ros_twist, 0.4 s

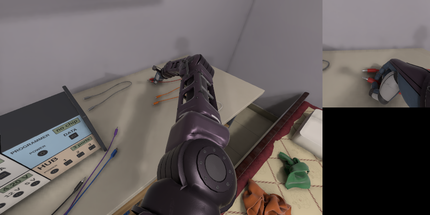R 425 -700 805, 48 20 -86, 39 -92 0, 1, tips 15 28 90, 15 47 91, 5 36 55, -8 33 50, -18 33 45. Base. Head -65 45. Camera 85 -78 1275, 30 -64 -70, -91 -42 0

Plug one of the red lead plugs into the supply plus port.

twist: {linear: {x: 0.000, y: 0.002, z: 0.115}, angular: {x: 0.00, y: 0.00, z: 0.00}}
gripper: {position: 0.000}
thumb: {thumb_x: 0.000, thumb_y: 0.000, thumb_z: 0.000}
index: {index_x: 0.000, index_y: 0.000, index_z: 0.000}
middle: {middle_x: 0.000, middle_y: 0.003, middle_z: -0.001}
ring: {ring_x: 0.000, ring_y: 0.001, ring_z: -0.003}
little: {little_x: -0.001, little_y: 0.003, little_z: -0.003}
cmd_vel: {linear: {x: 0.000, y: 0.000}, angular: {z: 0.000}}
head: {pan: 0.00, tilt: 0.00}
